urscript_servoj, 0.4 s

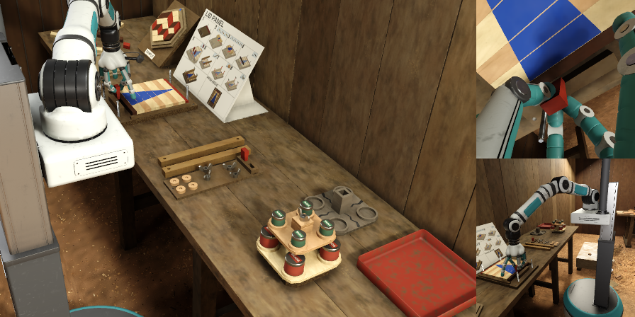R joints -66 69 55 -2 55 -115, 349 644 878, 3 -1 -100, -100 -4 -3, 11, tips 0 -14 146, 89 -29 145, 8 11 145, -8 11 146, -89 -29 145. Torso joints 772. Base. Camera -169 -1157 1827, 42 72 -56, 88 -47 5
servoj([-1.1596, 1.2105, 0.9569, -0.0400, 0.9645, -1.9986])
rq_move(237)
set_thumb([0.000, -0.014, 0.146])
set_index([0.089, -0.029, 0.145])
set_middle([0.008, 0.011, 0.145])
set_ring([-0.008, 0.011, 0.146])
set_little([-0.089, -0.029, 0.145])
set_torso([0.772])
set_base([0.000, 0.000, 0.0000])

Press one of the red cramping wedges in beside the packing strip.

servoj([-1.1602, 1.2180, 0.9522, -0.0401, 0.9612, -1.9978])
rq_move(255)
set_thumb([0.000, 0.007, 0.132])
set_index([0.091, -0.029, 0.144])
set_middle([0.003, -0.004, 0.137])
set_ring([-0.002, -0.004, 0.137])
set_little([-0.091, -0.030, 0.144])
set_base([0.000, 0.000, -0.0001])
